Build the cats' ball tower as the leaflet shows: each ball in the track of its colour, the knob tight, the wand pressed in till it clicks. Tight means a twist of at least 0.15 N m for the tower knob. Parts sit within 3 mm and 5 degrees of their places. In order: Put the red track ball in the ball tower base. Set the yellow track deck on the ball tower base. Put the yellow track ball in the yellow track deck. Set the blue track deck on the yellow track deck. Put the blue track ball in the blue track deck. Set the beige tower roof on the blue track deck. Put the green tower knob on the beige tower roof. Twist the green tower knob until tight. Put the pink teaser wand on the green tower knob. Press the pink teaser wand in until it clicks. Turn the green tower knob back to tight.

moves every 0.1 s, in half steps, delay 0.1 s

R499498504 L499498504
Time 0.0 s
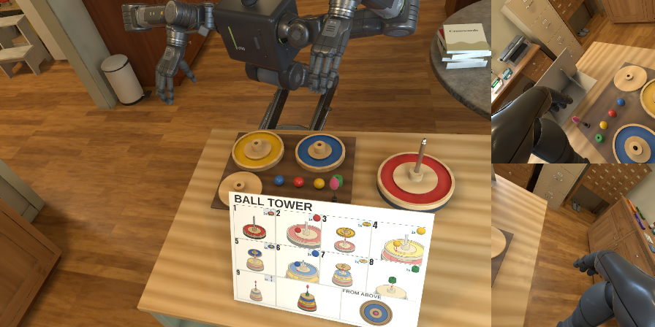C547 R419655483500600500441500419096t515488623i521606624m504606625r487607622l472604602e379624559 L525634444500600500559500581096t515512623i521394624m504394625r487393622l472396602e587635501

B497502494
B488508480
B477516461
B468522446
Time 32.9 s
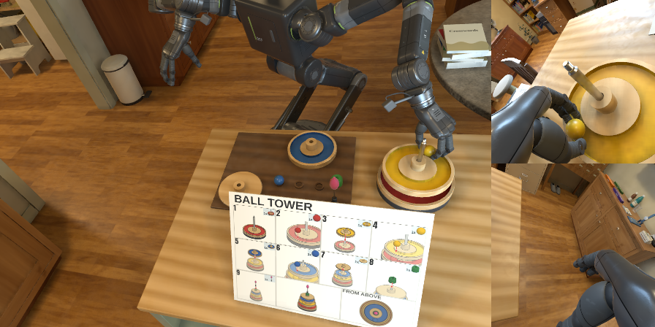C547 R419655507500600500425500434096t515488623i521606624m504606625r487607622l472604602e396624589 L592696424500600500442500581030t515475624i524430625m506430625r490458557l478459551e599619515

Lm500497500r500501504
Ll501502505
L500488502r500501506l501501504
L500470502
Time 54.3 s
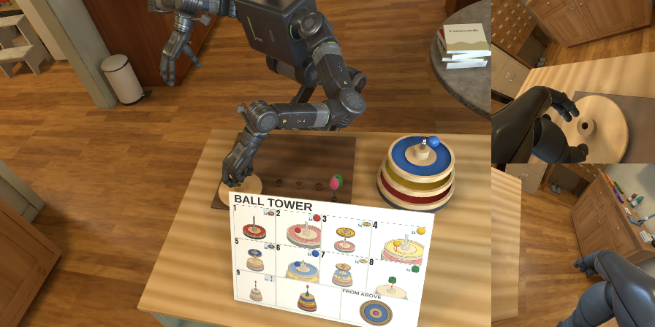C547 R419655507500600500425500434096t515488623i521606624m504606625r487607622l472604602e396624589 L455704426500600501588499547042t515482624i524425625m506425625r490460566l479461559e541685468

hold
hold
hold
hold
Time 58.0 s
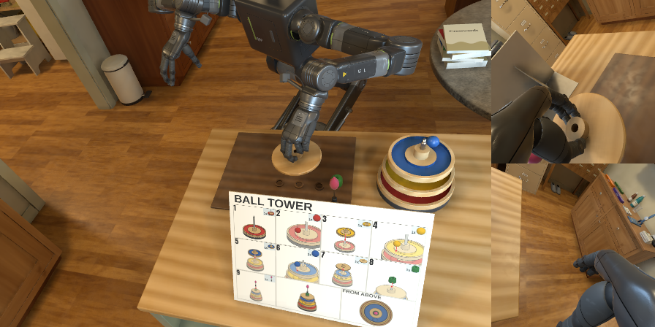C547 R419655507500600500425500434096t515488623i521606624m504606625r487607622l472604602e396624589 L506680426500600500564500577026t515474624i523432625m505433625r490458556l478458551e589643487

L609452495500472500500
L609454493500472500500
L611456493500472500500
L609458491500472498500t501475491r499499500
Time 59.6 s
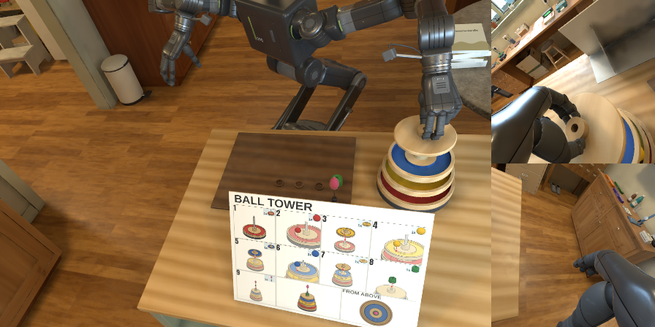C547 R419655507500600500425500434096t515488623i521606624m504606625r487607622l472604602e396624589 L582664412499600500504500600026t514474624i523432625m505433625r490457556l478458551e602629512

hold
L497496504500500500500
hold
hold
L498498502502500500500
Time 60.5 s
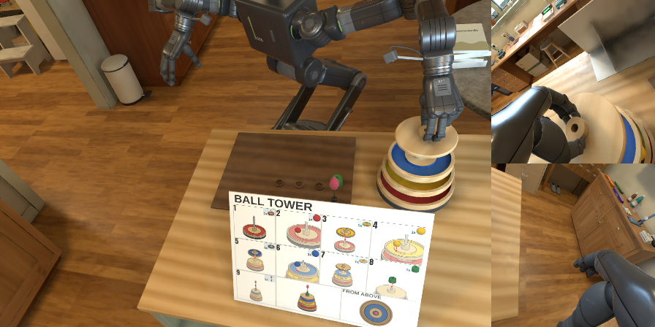C547 R419655507500600500425500434096t515488623i521606624m504606625r487607622l472604602e396624589 L582665412500600503503497600026t514474624i523432625m505433625r490457556l478458551e601628510

L500512502
L500514502
L500520502
L498526502
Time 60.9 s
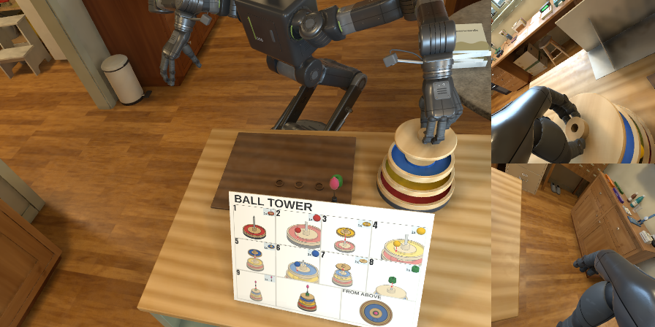C547 R419655507500600500425500434096t515488623i521606624m504606625r487607622l472604602e396624589 L582667412499600503503497600026t514474624i523432625m505433625r490457556l478458551e602629511

L497528504
L499524504
L500518502t501487497i499507498m501506498
L500510502t501500500i500500501m500501500
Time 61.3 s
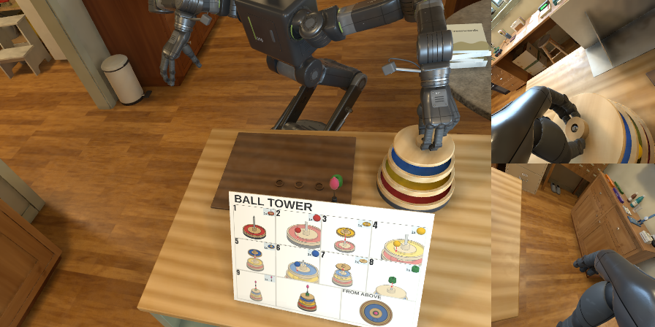C547 R419655507500600500425500434096t515488623i521606624m504606625r487607622l472604602e396624589 L582673412499600503503497600026t514474624i523432625m505433625r490457556l478458551e603630511

Lt500501500i500499500m500499500
Lt500501500i500498500m499498500
Lt500501500i500498500m500498500
Lt500502500i500497500m500497500
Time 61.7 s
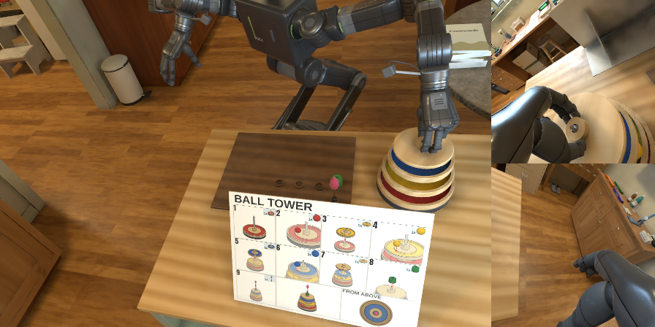C547 R419655507500600500425500434096t515488623i521606624m504606625r487607622l472604602e396624589 L582675412499600503503497600031t514476624i523430625m505431625r490457556l478458551e603631511

Lt500507500i500491500m500493500r500502503l500501503
Lt501507500i500489500m501493500r500501503
Li500489500m501494500r500502506l501502506
hold
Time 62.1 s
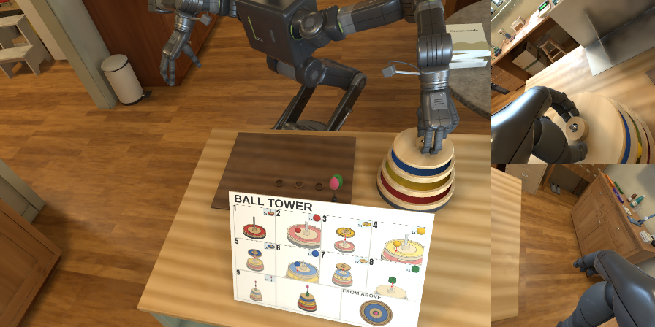C547 R419655507500600500425500434096t515488623i521606624m504606625r487607622l472604602e396624589 L582675412499600503503497600045t514483624i523422625m506425625r490458559l478459554e603631511

L498490502i500496500m501497501r500500504l500500503
L498472502r500500502l500500502
L479460504500498500500t500496500i500504500m500504500r500501503l501500502
L443464512500494500500e487474496
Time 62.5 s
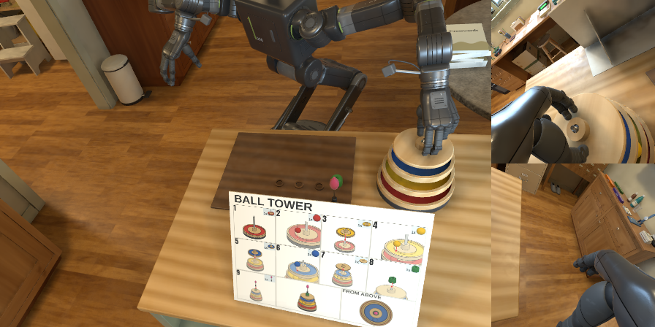C547 R419655507500600500425500434096t515488623i521606624m504606625r487607622l472604602e396624589 L582673412499600503503497600050t515484624i523417625m507422625r490459564l478460558e602630511

L407480518500490500500i500505501e481466493
L389498521498486500500i500505500
L385516520498482500500i500505500
L385530520498478500500i500501500m500501500
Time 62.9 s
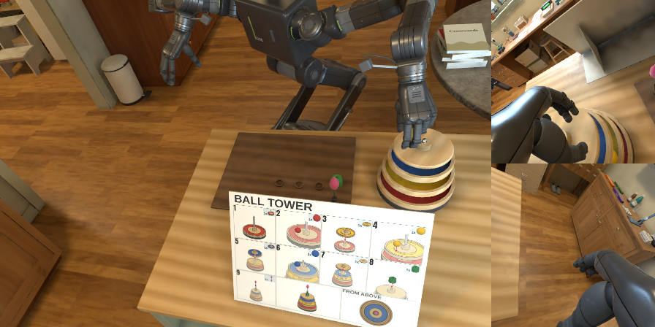C547 R419655507500600500425500434096t515488623i521606624m504606625r487607622l472604602e396624589 L563669415500600502496498600040t515480624i523424625m506426625r490460566l479461559e598623508

L389544521498478500500t501493499i500502499m500504499r500499499l500500499
L397556520498480500500t500499500i500501500m500501500r500499500l500500501
L405570518498480502500t500495500i500504500m500502500r500500499l500500499
L420584514498478502500t500503501i500501501m500498501r500500501l500500501
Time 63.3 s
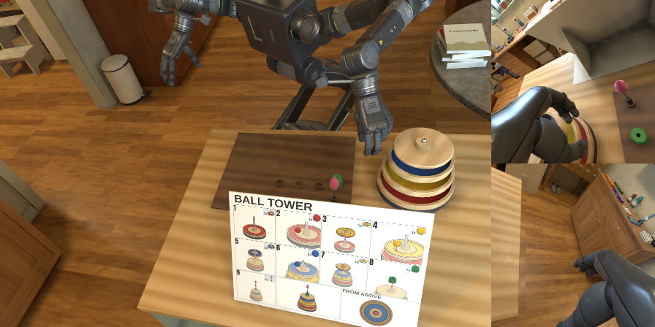C547 R419655507500600500425500434096t515488623i521606624m504606625r487607622l472604602e396624589 L542679419500600501481499598035t515477624i523426625m506428625r490459566l479461559e591622499

L437592511498480502500
L454596510500482500500
L472582509500484500500
L485562505498488500500
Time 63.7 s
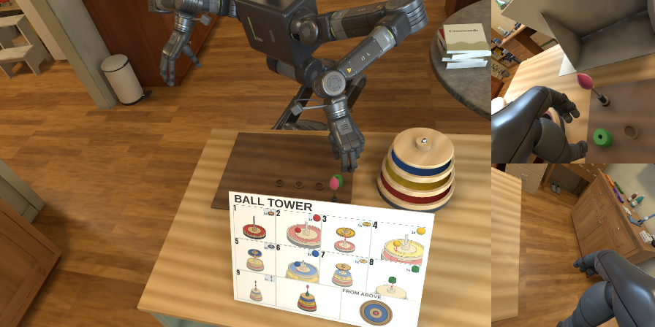C547 R419655507500600500425500434096t515488623i521606624m504606625r487607622l472604602e396624589 L530698421500600501468499595037t515479624i523427626m506427625r490460566l478461560e586633487

L493536505498492502500
hold
hold
L502498502
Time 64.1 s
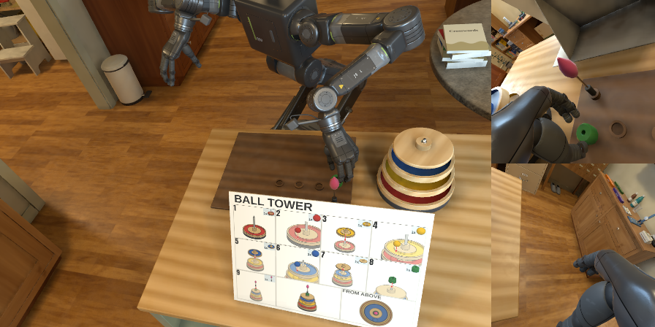C547 R419655507500600500425500434096t515488623i521606624m504606625r487607622l472604602e396624589 L529705421500600500463500593037t515479624i523427626m506427625r490460566l478461560e585636485

hold
hold
L500506502
L500516502
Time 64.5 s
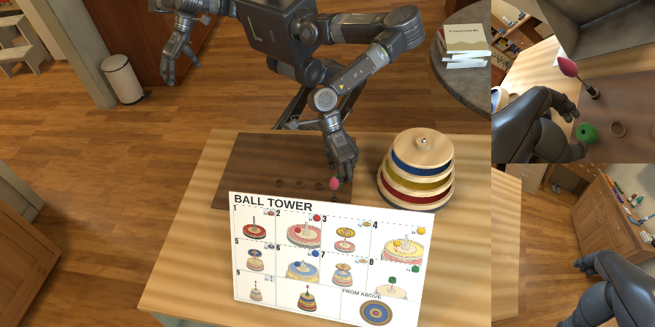C547 R419655507500600500425500434096t515488623i521606624m504606625r487607622l472604602e396624589 L529705421500600500464500593037t515479624i523427626m506427625r490460566l478461560e585636485

L500526502
L502526502500500498500t500497500i500504500m500503500
L501524504t500495500i500506500m500505500
L499518504t500495500i500506500m500505500
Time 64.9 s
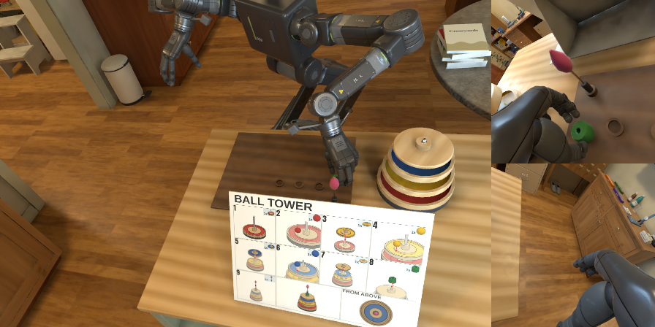C547 R419655507500600500425500434096t515488623i521606624m504606625r487607622l472604602e396624589 L529711421500600500464500593034t515478625i523429626m506429625r490460566l478461560e585639484

L500510502t500495500i500507500m500505500
L500506502t500501500i500501500m500505500
Lt500496499i500504499m500501499
Lt501488497i499506498m500503498r500500498l501500498
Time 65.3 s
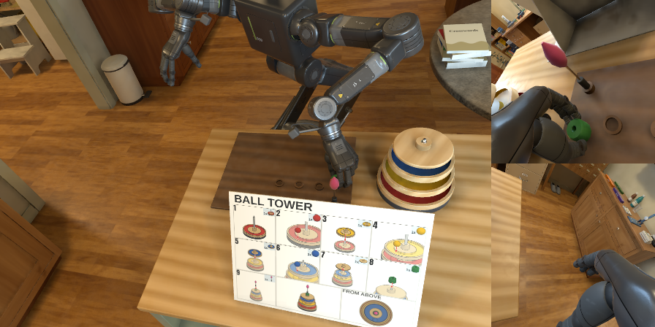C547 R419655507500600500425500434096t515488623i521606624m504606625r487607622l472604602e396624589 L529713421500600500464500593029t515477625i524432626m506434626r490460566l478461560e585641483

Lt501485496i499508498m500503498r500500497
Lm500504499r500500497l501500497
Lr500500497
L500486502t502487497r500500497l501500498
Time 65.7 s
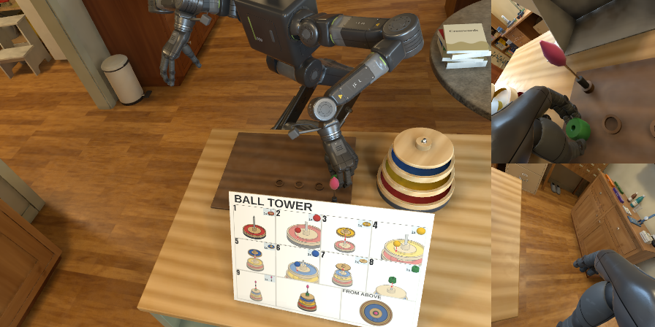C547 R419655507500600500425500434096t515488623i521606624m504606625r487607622l472604602e396624589 L529713421500600500464500593027t515475624i524433626m507434625r490460563l479461557e585641483

L502468502r500500497l500500498
L506444501500494500500
L516424499500482500500r500499497l500500498e500462512
L525418498500472500500e498466510
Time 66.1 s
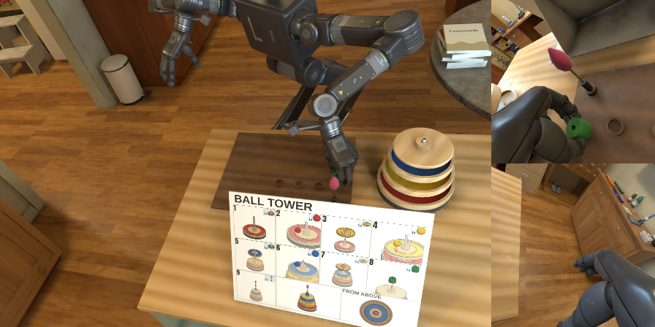C547 R419655507500600500425500434096t515488623i521606624m504606625r487607622l472604602e396624589 L530706421500600500461500592027t515475624i524433626m507433625r490460560l479460555e585636485

L531422497500464500500r500499497l500499498
L533432498500460500500
L535436496500458500500t502486497i499509497m499505498r500499498l500499498
L537440496500458500500t503485496i499510497m499506498
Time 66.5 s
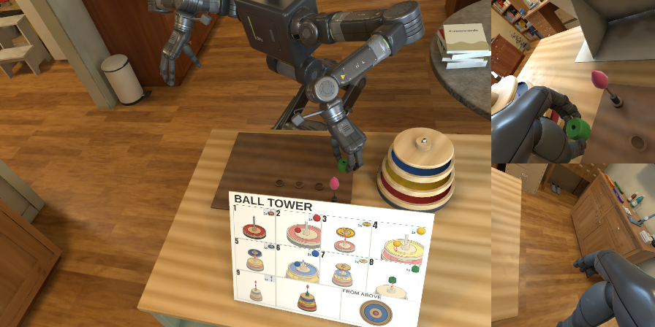C547 R419655507500600500425500434096t515488623i521606624m504606625r487607622l472604602e396624589 L536692420500600500440500580027t515475624i524433626m507434625r490459557l478459552e584632486

L541440495500458500500t503484496r500499499l500499499
L545442496500458500500r499499499
L550444495500458498500
L552448495500460498500e487472504
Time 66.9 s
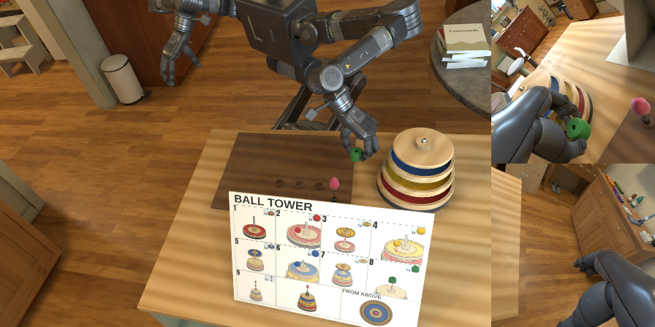C547 R419655507500600500425500434096t515488623i521606624m504606625r487607622l472604602e396624589 L544681418499600500419499559026t515475624i524433626m506434625r490458556l478458551e582628487

L554452493500460498500e480458509
L556456494500460500500e478454510
L558458492500458500500e474452510
L562462493498458500500e475462506
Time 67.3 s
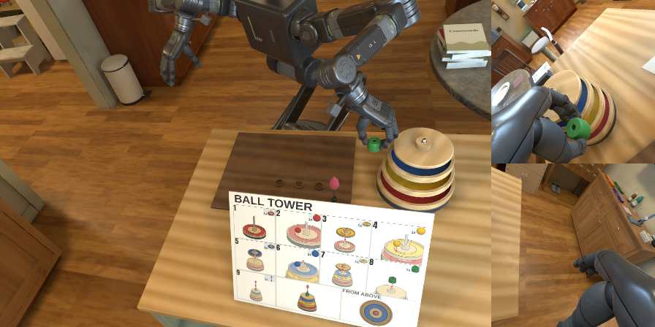C547 R419655507500600500425500434096t515488623i521606624m504606625r487607622l472604602e396624589 L554673417500600501407500537026t515475624i524433626m506434625r489458556l478458551e580621488

L564468493498458498500e476474500
L566476493500458498500e472478495
L567478491500460500500e475486492
L567482491500460500500e478498486
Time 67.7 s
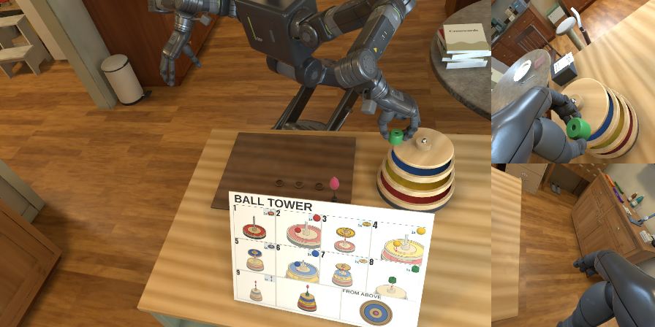C547 R419655507500600500425500434096t515488623i521606624m504606625r487607622l472604602e396624589 L568666414500600500400500505026t515475624i524433626m506434625r489458556l478458551e574614488

L562488493500462500500
L554492495500468498500
L541496497498478498500
L524498500498486498500
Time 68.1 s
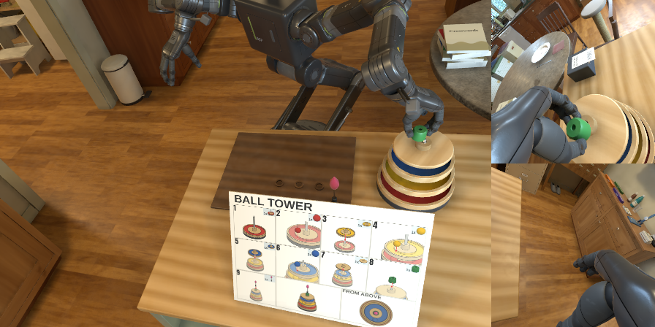C547 R419655507500600500425500434096t515488623i521606624m504606625r487607622l472604602e396624589 L578665413500600501401500483026t515475624i524433626m506434625r489458556l478458551e571616486

L510498502
L502496502500498500500
hold
hold
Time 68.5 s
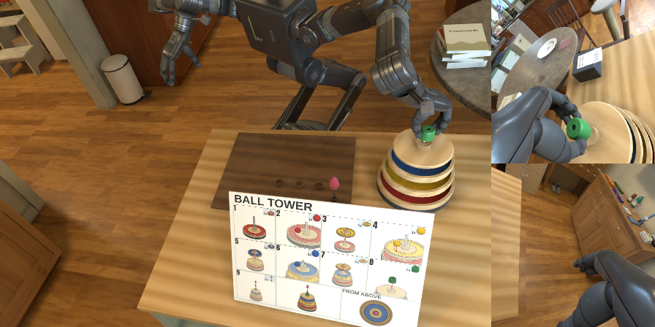C547 R419655507500600500425500434096t515488623i521606624m504606625r487607622l472604602e396624589 L582665412500600500403500477026t515475624i524433626m506434625r489458556l478458551e571617484

L499500506
L497504508
L497508508
L499508506
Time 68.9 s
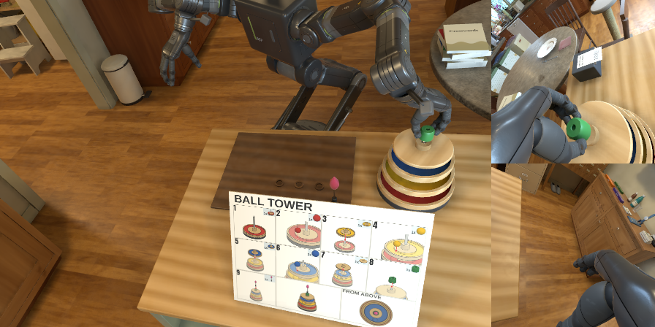C547 R419655507500600500425500434096t515488623i521606624m504606625r487607622l472604602e396624589 L581666412500600500403500477026t515475624i524433626m506434625r489458556l478458551e571617485

L501510504
L500510502
L500506502
Lt501484496i498511497m501505498r500499500
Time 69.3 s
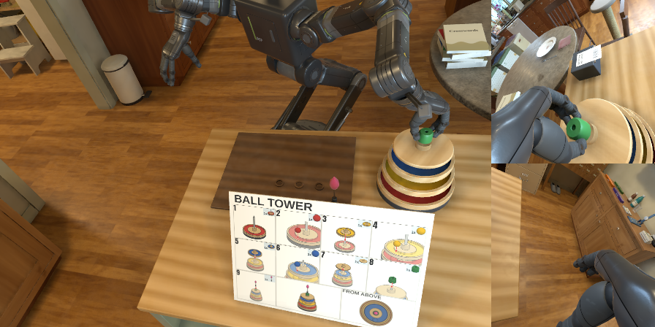C547 R419655507500600500425500434096t515488623i521606624m504606625r487607622l472604602e396624589 L581668413500600500403500477026t516474624i524433626m506434625r489458556l478458551e572618485

Lt501482495i498512497m501506498
hold
Li498512497
L499498504500512500500
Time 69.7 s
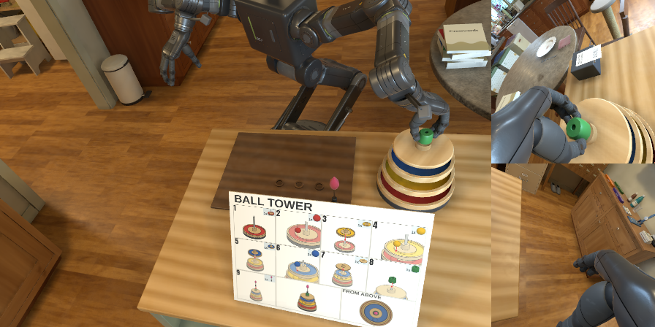C547 R419655507500600500425500434096t515488623i521606624m504606625r487607622l472604602e396624589 L581668413500600500403500477026t515474624i524433626m507434625r490457556l478458551e572618485

L499498504500532500500
L502498502500560502500
L502498502500586502500e565492560
L502498502500602500500
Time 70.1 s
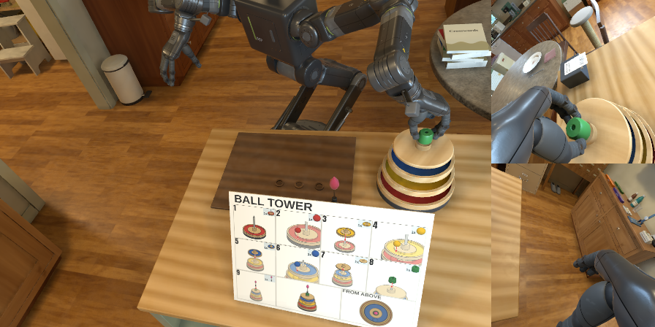C547 R419655507500600500425500434096t515488623i521606624m504606625r487607622l472604602e396624589 L581668412500600500401500514026t515474624i524433626m507434625r490457556l478458551e581617492

L502498502500606500500
L500498502500606500500
L500498502500606500500
L500498502500606500500
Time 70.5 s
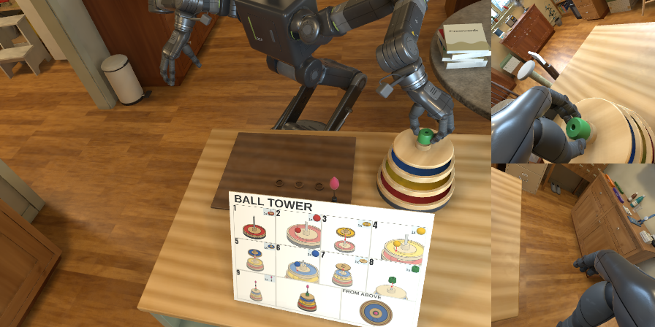C547 R419655507500600500425500434096t515488623i521606624m504606625r487607622l472604602e396624589 L582668412500600500435500576026t515474624i524433626m507434625r490457556l478458551e594620506

L500498502500602502500
L500498502500598502500t503483496
L500498502500594500500
L498498502500592500500
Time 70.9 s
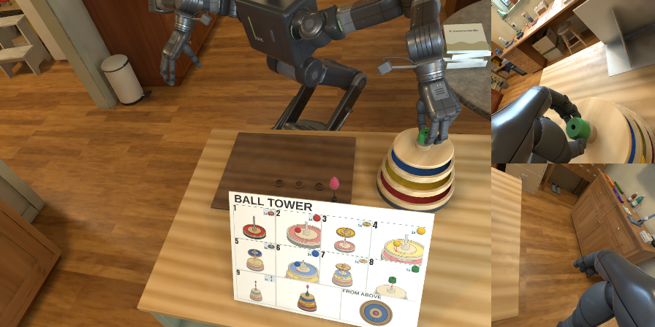C547 R419655507500600500425500434096t515488623i521606624m504606625r487607622l472604602e396624589 L582668412500600500498500600026t515474624i524432626m507434625r490457556l478458551e603630512

L498498502500592500500
L498498502500596500500
L498498502500598500500
L498498502500590500500t501491498i499506498m500503499
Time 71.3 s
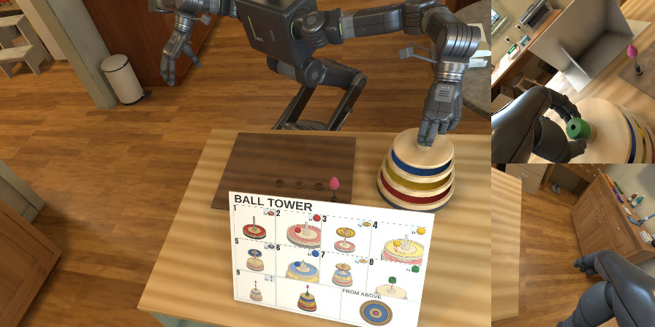C547 R419655507500600500425500434096t515488623i521606624m504606625r487607622l472604602e396624589 L582668412500600500559500581026t515474624i524432626m507434625r490457556l478458551e602642504

L498498502500566500500t500499500i500500501m500501500
L498498502500526498500t500501500i500499500m500499500
L499498504500480498500t500501500i500498500m500498500
L499496504500440498500t500501500i500497500m500497500
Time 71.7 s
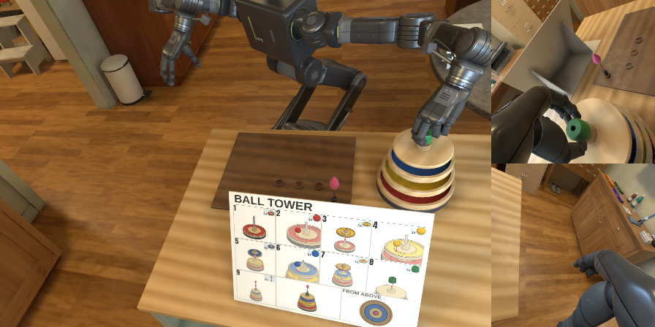C547 R419655507500600500425500434096t515488623i521606624m504606625r487607622l472604602e396624589 L582668411500600500575500566030t515477625i524431626m507433625r490457556l478458551e599644498

L499496506500410500500t500501500i500497500m500497500
L499498504500398500500t501502500i500497500m500497500e521440563
L497498504498396500500
L497498504498400500500t500501500r500500503l500500503
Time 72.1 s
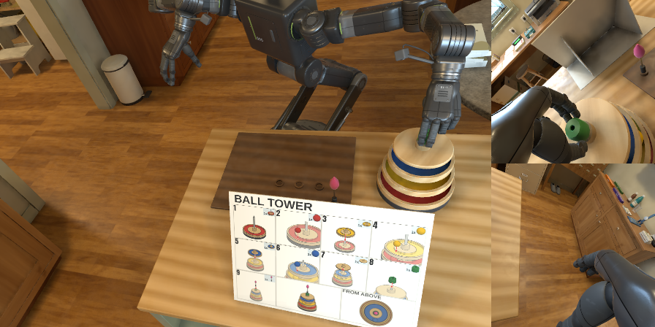C547 R419654507500600500425500434096t515488623i521606624m504606625r487607622l472604602e396624589 L582668412501600501521499598036t516479625i524427626m507429625r490457556l478458551e603634510

L498496502498398500500r500502506l500501504
L498496502500396502500t499499500i500501499r501504505l501503504
L498498502498390502500r500502505l501502504
L498498502498384500500r500501504l500500503
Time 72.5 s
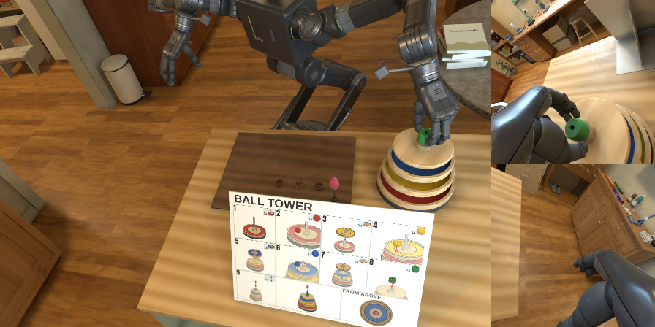C547 R419655507500600500425500434096t515488623i521606624m504606625r487607622l472604602e396624589 L581668412500600501452499587035t515478625i524428625m507429625r490460562l478461556e596620509

L500496500498382500500r500499503l500500503
L500496500500382500500r500500502e423484417
L500500502500382500500
L500500502500384500500l501500501
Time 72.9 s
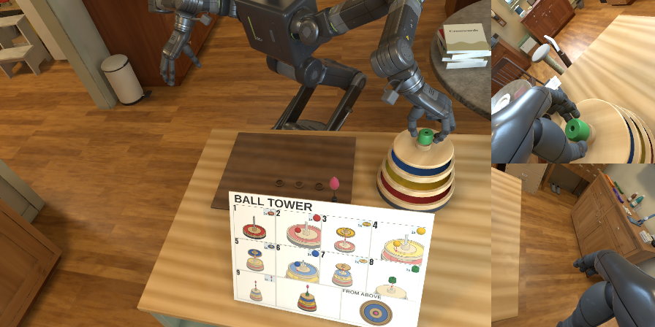C547 R419655507500600500425500434096t515488623i521606624m504606625r487607622l472604602e396624589 L581668412500600500403500526035t515478625i524428625m507429625r490460566l478461559e582616494

L501500504500388500500e413518418
L501498504500404500500t500494500i500504500m499505500
L499498504500432500500e429512451
Lt500494500i500504500m500505500
